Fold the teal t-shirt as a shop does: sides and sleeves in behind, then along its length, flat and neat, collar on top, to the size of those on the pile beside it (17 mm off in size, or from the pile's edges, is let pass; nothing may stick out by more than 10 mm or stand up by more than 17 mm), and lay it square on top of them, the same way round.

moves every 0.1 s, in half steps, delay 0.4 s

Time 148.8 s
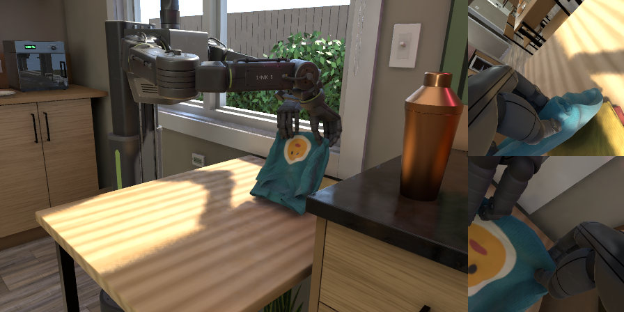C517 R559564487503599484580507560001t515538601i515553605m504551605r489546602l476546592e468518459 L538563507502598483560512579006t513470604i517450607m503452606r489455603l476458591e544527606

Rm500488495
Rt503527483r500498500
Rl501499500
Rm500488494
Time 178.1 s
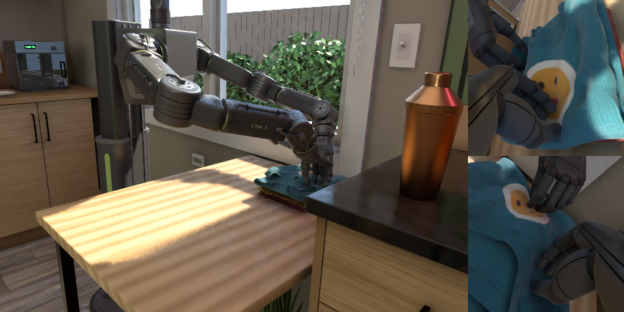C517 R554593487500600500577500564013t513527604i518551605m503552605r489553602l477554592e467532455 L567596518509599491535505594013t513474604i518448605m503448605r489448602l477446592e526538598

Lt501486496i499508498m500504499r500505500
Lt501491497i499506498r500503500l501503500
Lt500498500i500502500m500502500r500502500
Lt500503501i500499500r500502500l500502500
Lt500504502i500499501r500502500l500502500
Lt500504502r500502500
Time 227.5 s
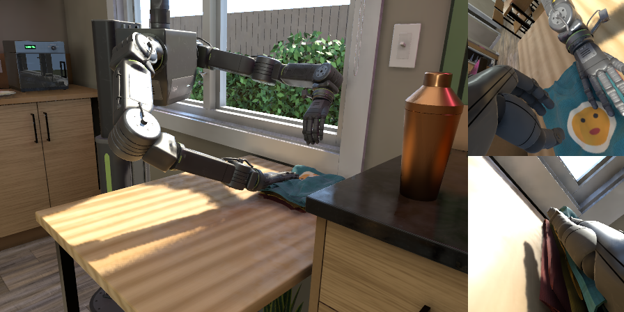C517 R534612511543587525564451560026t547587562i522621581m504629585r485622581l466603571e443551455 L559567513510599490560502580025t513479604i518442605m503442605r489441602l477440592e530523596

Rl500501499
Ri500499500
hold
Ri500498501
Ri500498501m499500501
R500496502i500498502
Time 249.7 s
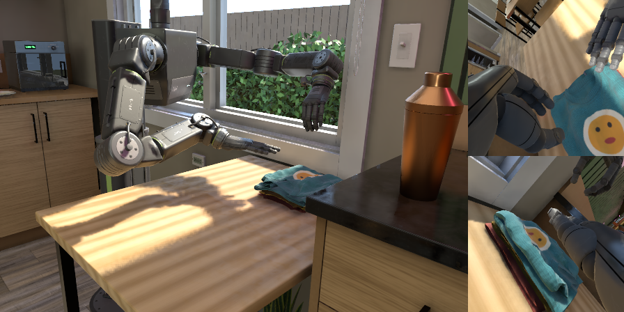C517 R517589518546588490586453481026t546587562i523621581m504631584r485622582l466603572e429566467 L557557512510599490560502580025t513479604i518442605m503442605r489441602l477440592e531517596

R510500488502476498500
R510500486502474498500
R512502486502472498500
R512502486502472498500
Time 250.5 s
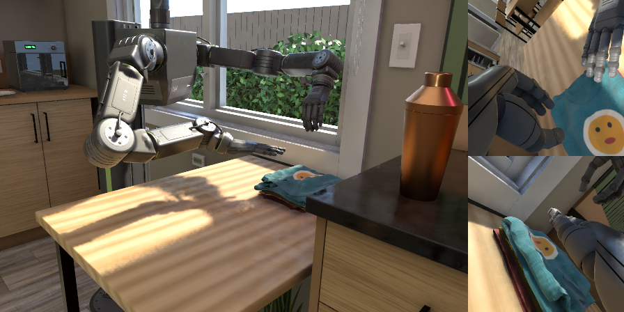C517 R520590514548588502588452501026t546587562i523621581m504631584r485622582l466603572e427557458 L557557512510599490560502580025t513479604i518442605m503442605r489441602l477440592e531517596

R506506490502466498500
R506506492502466498500
R506508494502466498500
R504508494502468498500
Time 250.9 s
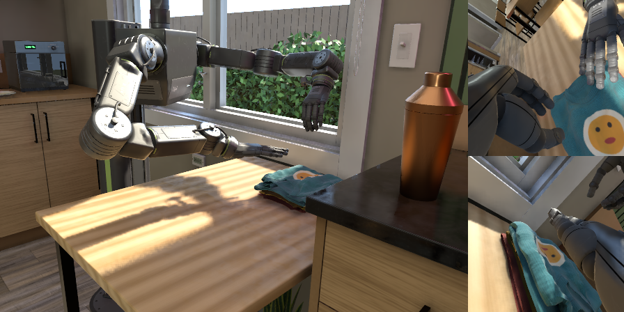C517 R522591512548587512585451517026t546587562i523621581m504631584r485622582l466603572e427550453 L557557512510599490560502580025t513479604i518442605m503442605r489441602l477440592e531517596

R502508496502468498500
R500508496500470498500
R498510498500470498500
R498510498500472498500
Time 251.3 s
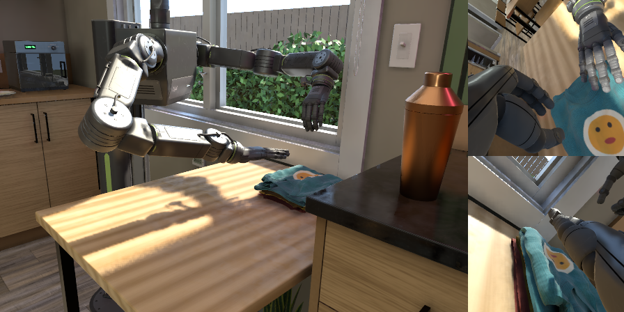C517 R524592511546586522579449533026t546587562i523621581m504631584r485622582l466603572e429544450 L557557512510599490560502580025t513479604i518442605m503442605r489441602l477440592e531517596

R498510500502474500500
R498508502502478500500
R498508504502482500500
R496506504500486500500
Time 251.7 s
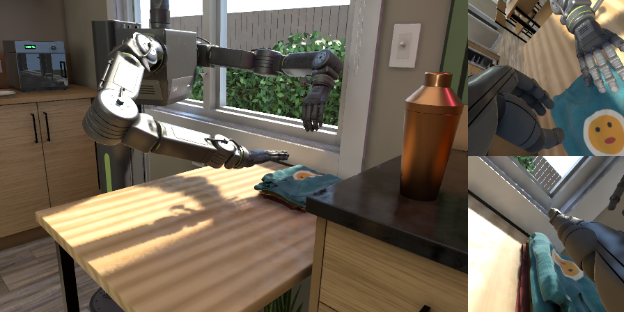C517 R524594510542585531571448547026t546587562i523621581m504631584r485622582l466603572e433540447 L557557512510599490560502580025t513479604i518442605m503442605r489441602l477440592e531517596

R498506502
hold
R498502502500498500500
R498502502
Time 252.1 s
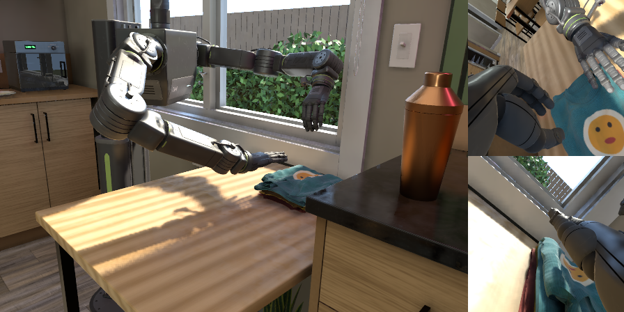C517 R524596510537585538563447556026t546587562i523621581m504631584r485622582l466603572e437537447 L557557512510599490560502580025t513479604i518442605m503442605r489441602l477440592e531517596

hold
hold
hold
hold
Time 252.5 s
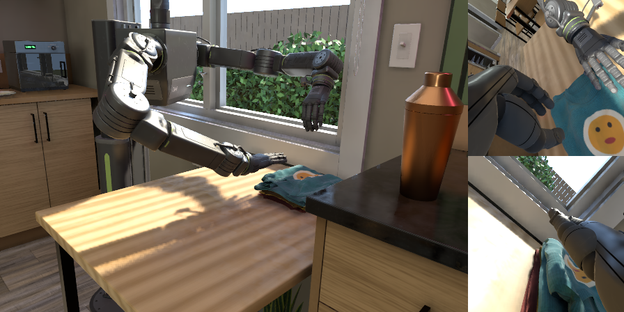C517 R524597511536585539561447559026t546587562i523621581m504631584r485622582l466603572e439536447 L557557512510599490560502580025t513479604i518442605m503442605r489441602l477440592e531517596

hold
R498500502
R498504502
R498506502
R498510502
R498510502
R498512502
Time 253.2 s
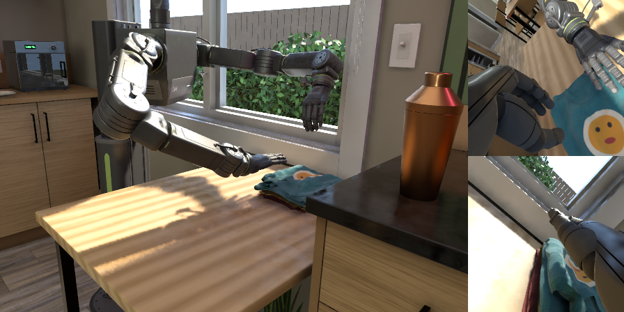C517 R524597511536585539561447559026t546587562i523621581m504631584r485622582l466603572e439537447 L557557512510599490560502580025t513479604i518442605m503442605r489441602l477440592e531517596

R500512502
R500512502
R500514502
R498514502
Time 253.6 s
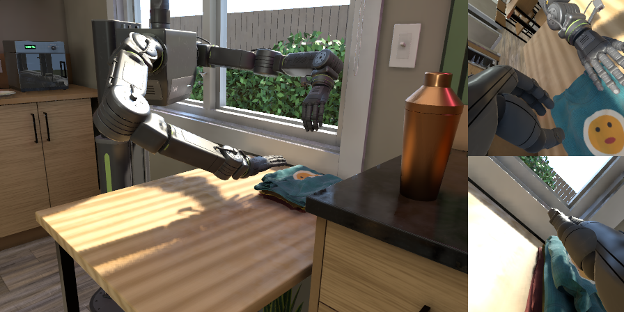C517 R523599510536585539561447559026t546587562i523621581m504631584r485622582l466603572e439538447 L557557512510599490560502580025t513479604i518442605m503442605r489441602l477440592e531517596

R498514502
R498512502
R500512502
R500512500
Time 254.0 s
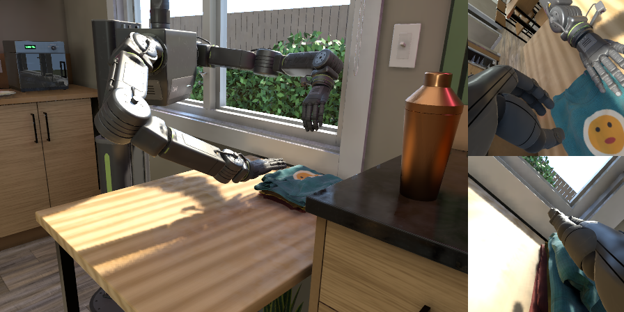C517 R524602511536585539561447559026t546587562i523621581m504631584r485622582l466603572e439539448 L557557512510599490560502580025t513479604i518442605m503442605r489441602l477440592e531517596

R500512500
R500512500
R500512502
R500514502
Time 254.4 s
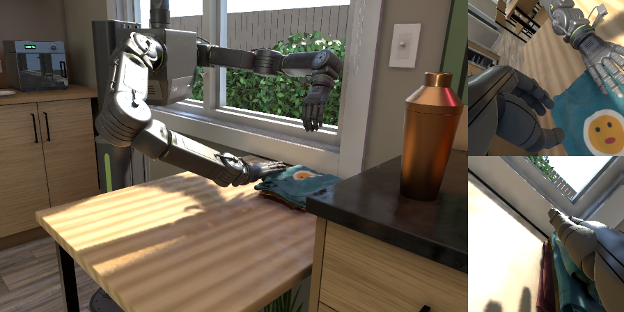C517 R524604511536585539561447559026t546587562i523621581m504631584r485622582l466603572e439541449 L557557512510599490560502580025t513479604i518442605m503442605r489441602l477440592e531517596

R500514502
R500512500
R500512500
R498512500
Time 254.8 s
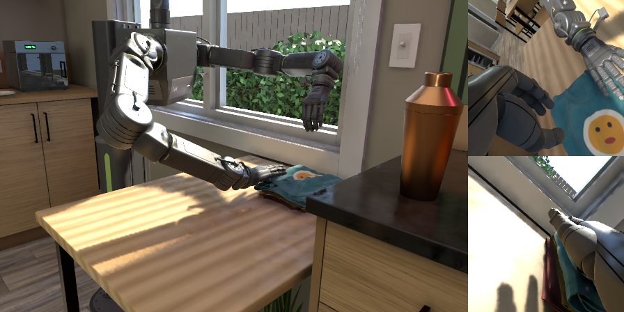C517 R524607510536585539561447559026t546587562i523621581m504631584r485622582l466603572e439543449 L557557512510599490560502580025t513479604i518442605m503442605r489441602l477440592e531517596

R498514500
R500512500
R500512500
R500512500
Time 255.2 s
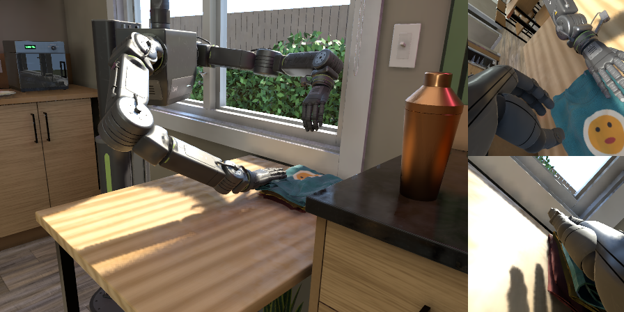C517 R524609510536585539561447559026t546587562i523621581m504631584r485622582l466603572e440544450 L557557512510599490560502580025t513479604i518442605m503442605r489441602l477440592e531517596

R500512502
R500512502
R500510500l500500499
Rl500499499
